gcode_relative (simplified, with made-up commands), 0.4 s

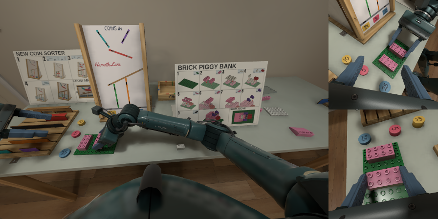R 385 240 37, 4 74 -67, 100 -5 0, 62. L 386 380 147, 33 -69 -65, -91 -42 -1, 73. Base. Head -5 43. Camera 112 -7 441, 73 -6 -68, -9 -100 0

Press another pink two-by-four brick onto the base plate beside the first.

T1 G91 G1 X0.2 Y0.0 Z-5.0 A0.0 B0.0 C-0.2 S52.3
